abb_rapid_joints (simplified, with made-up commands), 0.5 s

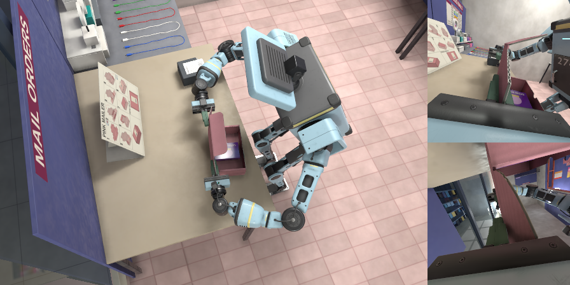R joints 63 44 -46 110 131 -37 107, 475 -52 169, 11 99 0, -99 11 0, 0. L joints 86 53 -71 89 -14 64 -100, 500 149 161, -13 -99 1, -99 13 0, 3. Torso joints 377. Base. Camera 712 719 1682, -14 -40 -91, -96 29 3
T_ROB_R: MoveAbsJ [63.3,44.2,-46.2,110.4,131.2,-37.1,107.1], v10, fine, tool0;
T_ROB_R: g_MoveTo 0.0;
T_ROB_L: MoveAbsJ [86.1,53.3,-71.4,89.3,-14.5,63.6,-99.7], v10, fine, tool0;
T_ROB_L: g_MoveTo 2.9;
Set_torso [377.5];
Set_base [0.0,0.0,0.0];

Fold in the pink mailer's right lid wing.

T_ROB_R: MoveAbsJ [60.3,48.7,-40.8,107.6,138.0,-42.8,101.6], v150, fine, tool0;
T_ROB_R: g_MoveTo 40.0;
T_ROB_L: MoveAbsJ [85.8,53.3,-71.4,89.9,-14.5,62.5,-99.9], v10, fine, tool0;
T_ROB_L: g_MoveTo 0.1;
Set_torso [378.3];
Set_base [0.1,0.1,0.0];
